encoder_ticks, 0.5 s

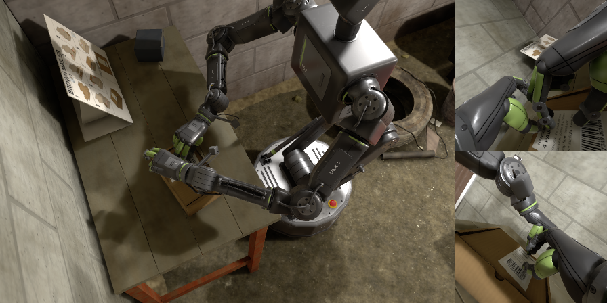R joints 54 28 -73 104 -1 -44 64, 559 33 905, 51 31 -80, 69 42 60, 25, tips 15 27 124, 24 67 125, 6 67 125, -10 41 66, -21 39 59. L joints 55 26 -55 76 81 -30 -27, 642 22 912, 34 -42 -84, -53 65 -54, 68, tips 16 -7 124, 24 -89 126, 6 -89 125, -10 -40 66, -22 -39 60. Torso joints 394. Base. Camera 614 639 1995, -16 -46 -87, -93 37 -2
2657,2370,1213,3233,2035,1551,2775,25,15,27,124,24,67,125,6,67,125,-10,41,66,-21,39,59,2678,2347,1420,2908,2966,1701,1742,68,16,-7,124,24,-89,126,6,-89,125,-10,-40,66,-22,-39,60,394,0,0,2048

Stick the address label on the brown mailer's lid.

2634,2359,1212,3202,2010,1574,2777,28,15,24,125,24,67,125,6,67,125,-10,41,65,-21,39,59,2665,2337,1421,2885,2984,1710,1706,73,15,-1,125,24,-89,126,6,-89,126,-10,-40,66,-21,-39,59,394,0,0,2048
